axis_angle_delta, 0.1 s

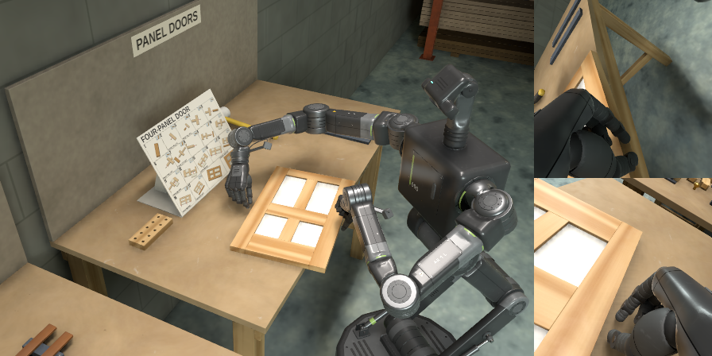R 531 -318 27, -21 15 -97, 60 80 0, 3, tips 16 33 125, 16 60 125, 6 44 74, -10 40 66, -22 40 59. L 270 -110 29, 22 -15 -96, 60 80 1, 3, tips 15 -33 124, 16 -60 125, 6 -43 74, -10 -40 66, -21 -39 60. Base. Camera 935 1035 1100, -27 -78 -57, -95 32 1

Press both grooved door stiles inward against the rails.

right position: -0.9 -0.5 -0.9; rotation: -0.07 0.94 0.34 0.2; gripper: 0.4; thumb: 0.0 0.0 0.0; index: 0.0 0.0 0.0; middle: 0.0 0.0 0.0; ring: 0.0 0.0 0.0; little: 0.0 0.0 0.0
left position: -0.2 -1.1 -1.0; rotation: -0.95 0.32 0.03 0.3; gripper: 0.4; thumb: 0.0 0.0 0.0; index: -0.1 -0.1 0.0; middle: 0.0 0.0 0.0; ring: 0.0 0.0 0.1; little: 0.0 0.0 0.0
base: 0.0 0.0 0.0
